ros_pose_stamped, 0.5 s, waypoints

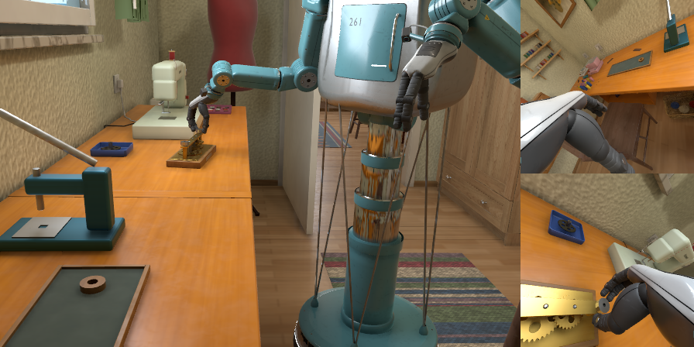R 252 -585 83, -1 0 -100, 10 -99 0, 33, tips 15 23 124, 24 70 125, 7 71 125. L 406 319 269, 0 0 -100, -98 -19 0, 96, tips 15 12 123, 21 -106 124, 4 -106 125. Base. Camera 1171 758 413, -64 -71 -29, -75 66 2
right_pose: {position: {x: 0.2525, y: -0.5850, z: 0.0833}, orientation: {x: 0.999, y: 0.052, z: -0.006, w: 0.002}}
right_gripper: {position: 0.0329}
right_thumb: {thumb_x: 0.0147, thumb_y: 0.0229, thumb_z: 0.1242}
right_index: {index_x: 0.0237, index_y: 0.0704, index_z: 0.1249}
right_middle: {middle_x: 0.0066, middle_y: 0.0713, middle_z: 0.1253}
left_pose: {position: {x: 0.4064, y: 0.3186, z: 0.2692}, orientation: {x: 0.773, y: -0.635, z: 0.001, w: 0.001}}
left_gripper: {position: 0.0960}
left_thumb: {thumb_x: 0.0152, thumb_y: 0.0120, thumb_z: 0.1231}
left_index: {index_x: 0.0212, index_y: -0.1056, index_z: 0.1242}
left_middle: {middle_x: 0.0041, middle_y: -0.1062, middle_z: 0.1253}
base: {forward: 0.0000, left: 0.0000, turn_left: 0.000}

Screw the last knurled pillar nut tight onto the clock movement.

right_pose: {position: {x: 0.2530, y: -0.5856, z: 0.0834}, orientation: {x: 0.856, y: 0.517, z: 0.000, w: -0.001}}
right_gripper: {position: 0.0328}
right_thumb: {thumb_x: 0.0148, thumb_y: 0.0235, thumb_z: 0.1242}
right_middle: {middle_x: 0.0066, middle_y: 0.0712, middle_z: 0.1253}
left_pose: {position: {x: 0.4066, y: 0.3184, z: 0.2696}, orientation: {x: 0.773, y: -0.634, z: 0.001, w: 0.000}}
base: {forward: 0.0000, left: -0.0001, turn_left: 0.000}
